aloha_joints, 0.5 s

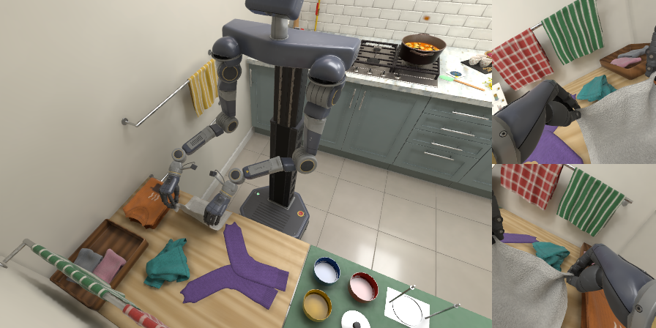R joints 48 11 -31 70 66 -38 -58, 563 -257 915, 38 28 -88, 90 9 42, 0, tips 15 38 125, 20 51 126, 4 53 126, -13 47 122, -28 48 109. L joints -10 19 -46 63 -50 -43 94, 545 -72 915, 43 -21 -88, -90 -8 -42, 0, tips 14 -40 125, 20 -53 126, 3 -49 127, -13 -47 122, -27 -49 109. Torso joints 762. Base. Camera 892 408 1899, -54 -38 -75, -52 85 -6
[-0.171, 0.340, -0.799, 1.096, -0.879, -0.747, 1.648, 0.00, 0.014, -0.040, 0.125, 0.020, -0.053, 0.126, 0.003, -0.049, 0.127, -0.013, -0.047, 0.122, -0.027, -0.049, 0.109, 0.832, 0.187, -0.535, 1.217, 1.150, -0.660, -1.017, 0.00, 0.015, 0.038, 0.125, 0.020, 0.051, 0.126, 0.004, 0.053, 0.126, -0.013, 0.047, 0.122, -0.028, 0.048, 0.109, 0.762, 0.000, 0.000, 0.000]

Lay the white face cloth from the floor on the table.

[-0.203, 0.403, -0.791, 0.952, -0.919, -0.688, 1.757, 0.00, 0.017, -0.065, 0.115, 0.019, -0.039, 0.120, 0.004, -0.040, 0.122, -0.013, -0.047, 0.122, -0.027, -0.048, 0.109, 0.764, 0.258, -0.540, 1.070, 1.277, -0.578, -1.109, 0.00, 0.018, 0.062, 0.115, 0.019, 0.037, 0.120, 0.005, 0.045, 0.122, -0.013, 0.046, 0.122, -0.028, 0.048, 0.109, 0.762, 0.000, 0.000, 0.000]
